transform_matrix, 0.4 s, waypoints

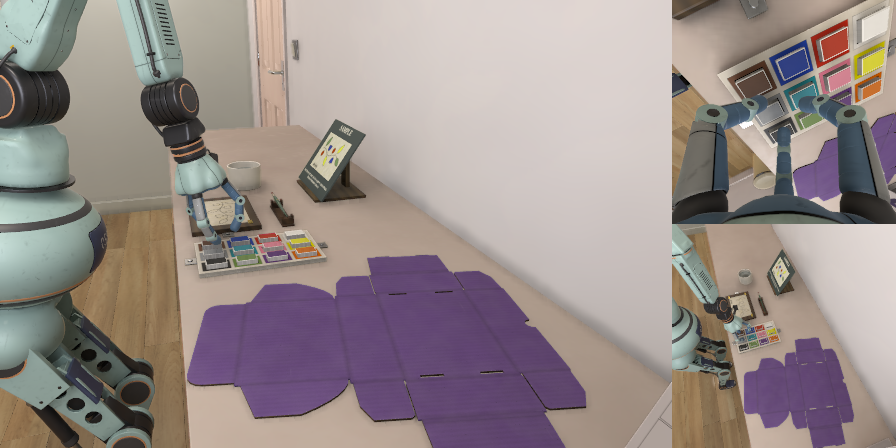R 300 -170 55, 25 -2 -97, 60 -78 17, 42, tips 0 -30 146, 24 14 146, -26 15 146. Base. Camera 237 -1127 418, 28 89 -35, 96 -30 0
matrix: 0.761 0.597 0.254 0.300 0.621 -0.784 -0.020 -0.170 0.188 0.173 -0.967 0.055; gripper: 0.042; thumb: 0.000 -0.030 0.146; index: 0.024 0.014 0.146; middle: -0.026 0.015 0.146
base: 0.000 0.000 0.000

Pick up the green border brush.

matrix: 0.440 0.870 0.222 0.322 0.893 -0.449 -0.014 -0.143 0.088 0.204 -0.975 0.066; gripper: 0.043; index: 0.025 0.015 0.146; middle: -0.026 0.014 0.146
